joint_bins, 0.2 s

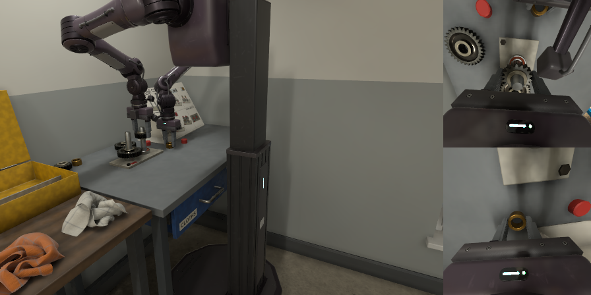R joints 63 34 -111 96 -56 -26 59, 354 -135 821, 0 0 -100, 100 -1 0, 37. L joints 76 12 -110 90 -67 -14 78, 393 3 900, 0 0 -100, -100 0 0, 60. Torso joints 874. Base. Camera -457 893 1237, 43 -84 -32, -89 -45 -1

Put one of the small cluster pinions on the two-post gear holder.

128 128 128 128 128 128 128 63 122 125 124 119 135 125 122 117 128 128 128 128
